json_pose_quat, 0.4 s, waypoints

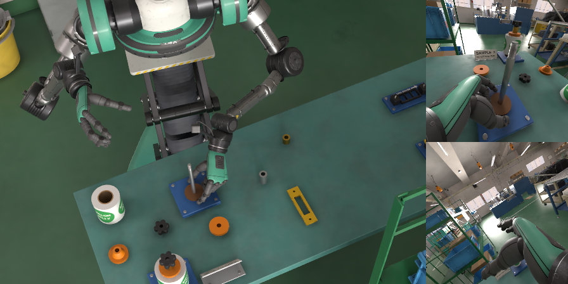R 494 -193 428, 58 77 -27, 82 -54 21, 96, tips 15 -12 123, 21 106 124, 4 106 125, -13 107 122, -28 104 102. L 503 -26 29, 9 -65 -75, -99 -13 0, 43, tips 17 -8 125, 16 -87 126, 6 -44 70, -10 -41 62, -22 -39 55. Base. Camera 1569 -99 1813, -56 8 -82, 23 97 -7
{"right": {"position": [0.494, -0.193, 0.428], "rotation": [0.211, -0.667, -0.433, -0.568], "gripper": 0.096, "thumb": [0.015, -0.012, 0.123], "index": [0.021, 0.106, 0.124], "middle": [0.004, 0.106, 0.125], "ring": [-0.013, 0.107, 0.122], "little": [-0.028, 0.104, 0.102]}, "left": {"position": [0.503, -0.026, 0.029], "rotation": [0.231, 0.702, -0.618, 0.267], "gripper": 0.043, "thumb": [0.017, -0.008, 0.125], "index": [0.016, -0.087, 0.126], "middle": [0.006, -0.044, 0.070], "ring": [-0.010, -0.041, 0.062], "little": [-0.022, -0.039, 0.055]}, "base": [0.000, 0.000, 0.000]}

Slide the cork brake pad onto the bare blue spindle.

{"left": {"position": [0.500, 0.001, 0.045], "rotation": [0.233, 0.700, -0.620, 0.267], "gripper": 0.035, "thumb": [0.015, -0.014, 0.124], "index": [0.016, -0.082, 0.126], "middle": [0.006, -0.044, 0.071], "little": [-0.021, -0.039, 0.056]}}
